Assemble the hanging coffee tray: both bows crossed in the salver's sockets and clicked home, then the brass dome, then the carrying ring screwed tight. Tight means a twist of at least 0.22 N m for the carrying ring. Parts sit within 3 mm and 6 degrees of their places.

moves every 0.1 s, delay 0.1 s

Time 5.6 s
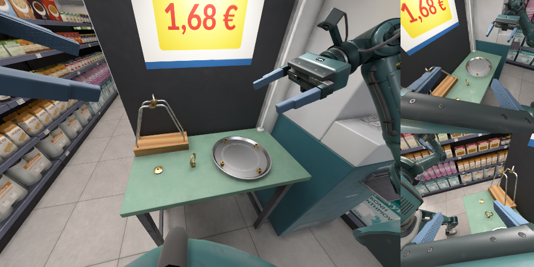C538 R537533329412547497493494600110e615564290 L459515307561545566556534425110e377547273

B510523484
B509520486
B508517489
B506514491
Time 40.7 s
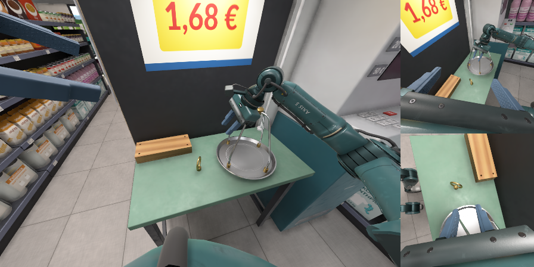C538 R522579358459590516472470591036e599564305 L459515307561545566556534425110e376547273

R464533494502469485500
R466532494502469485500
R468532494502470485500
R472532494502470485500
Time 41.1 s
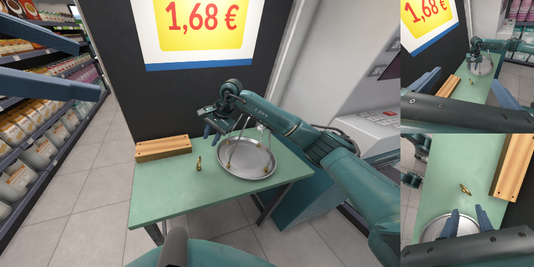C538 R507593356477597503428480567036e582565314 L459515307561545566556534425110e377547273

R478532495502471485500
R486527496502476488500
R492520497502483492500
R497511499501490495500
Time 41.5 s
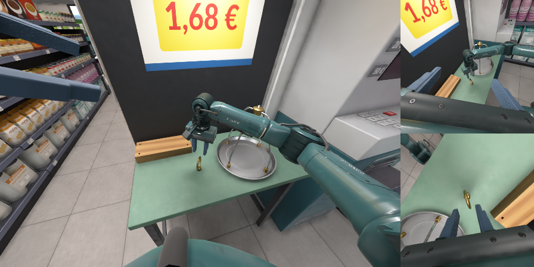C538 R498606354497600501405497532036e566565319 L459515307561545566556534425110e377547273

R499504500
hold
hold
R499508500
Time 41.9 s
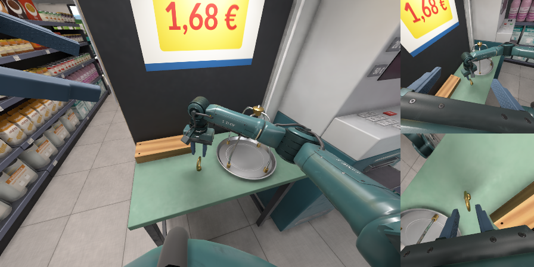C538 R498607354499600501404499529036e565565319 L459515307561545566556534425110e376547273

R499517500500500500500
R500524500
R500526500
R500521500
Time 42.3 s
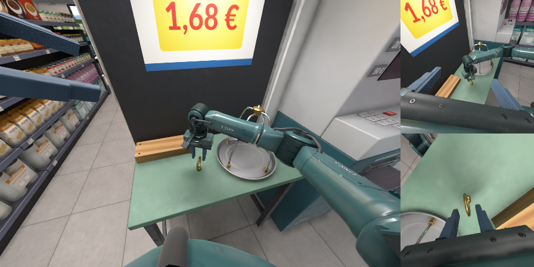C538 R498616354499600501404499529036e564568318 L459515307561545566556534425110e376547273

R500513500
R500506500
hold
hold
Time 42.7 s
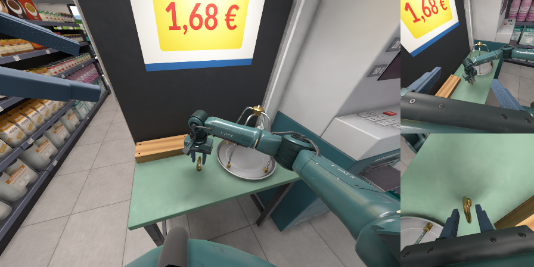C538 R498620354499600501404499529036e564570317 L459515307561545566556534425110e376547273

R500500500500500500464
hold
hold
hold
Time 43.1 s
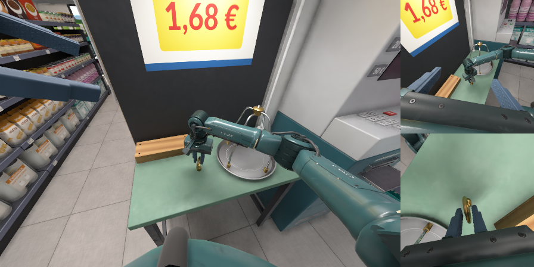C538 R498620354499600501404499529012e564570317 L459515307561545566556534425110e376547273

hold
hold
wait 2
R500494500
R501486501
